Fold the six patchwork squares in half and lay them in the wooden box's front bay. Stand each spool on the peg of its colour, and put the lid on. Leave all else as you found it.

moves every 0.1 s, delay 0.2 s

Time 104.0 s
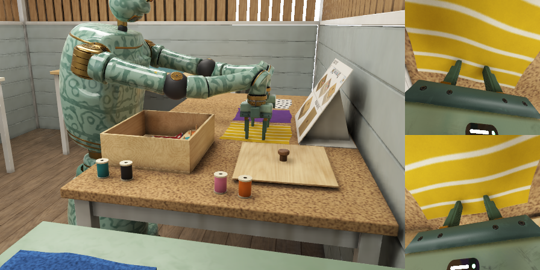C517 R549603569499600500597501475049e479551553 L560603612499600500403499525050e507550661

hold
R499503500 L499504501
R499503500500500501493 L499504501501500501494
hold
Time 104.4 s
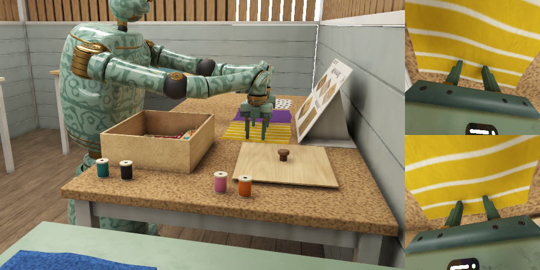C517 R549603569499600501597501475045e479551553 L560603612499600500403499525045e507550661

hold
L498503501
R500504500500500500494 L498503501500500501493
hold
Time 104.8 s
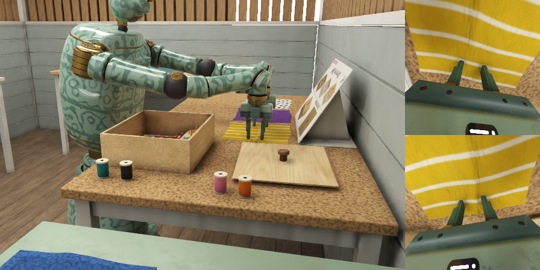C517 R549603569499600501597501475039e479551553 L560603612499600500403499525040e507550661

hold
R499503500 L499504500
R499503500500500500494 L499504500501500501495
hold
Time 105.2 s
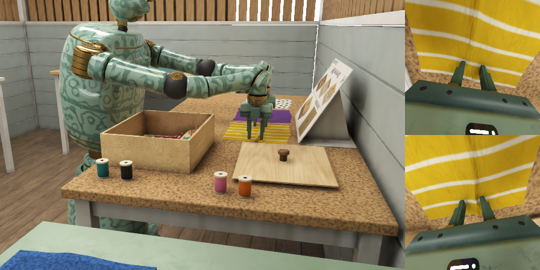C517 R549603569499600501597501475033e479551553 L560603612499600500403500525033e507550661

hold
R500504500 L498503501
R499504500500501501494 L498503501500500501493
hold
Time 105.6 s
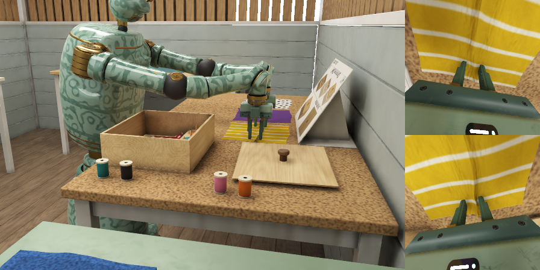C517 R549603569499600501597501476028e479551552 L560603612500600500403499525029e507550661

R499503500 L499504500
hold
R499503500500500500494 L499504500500500501494
R499504500
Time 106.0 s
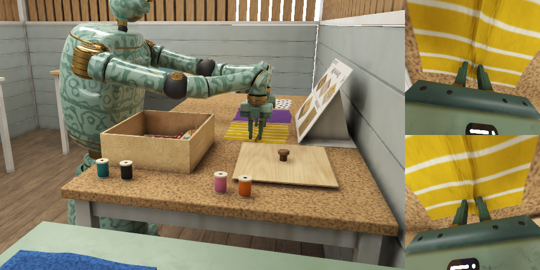C517 R549603569499600501597501475022e479551553 L560603612499600500403499525022e507550661

L499503501
hold
R500504500500500501494 L499503500501500501494
hold
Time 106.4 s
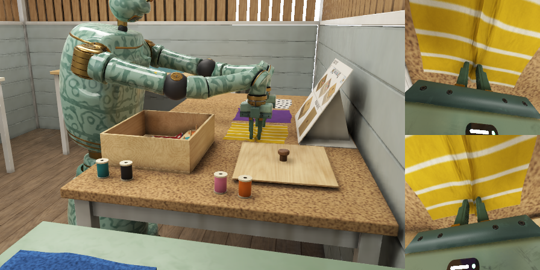C517 R549603569499600501597501475017e479551552 L560603612499600500403499525017e507550661

R499503500 L498504500
hold
R499503500500500500496 L498503501500500501496
R499504500
